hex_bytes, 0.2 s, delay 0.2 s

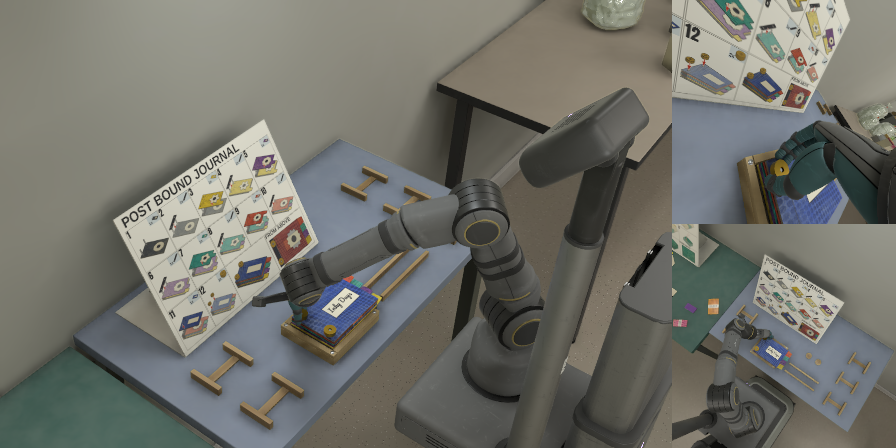R -28 1205 1166, 1 100 0, 3 0 100, 23, tips 13 21 104, 18 56 105, 4 56 105. Base. Camera 1264, 2 64 76, 100 -4 0

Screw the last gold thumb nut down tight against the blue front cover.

8027FA7FF800800800CD28027FC7FC8007DD7FB7FE8217F9800800800
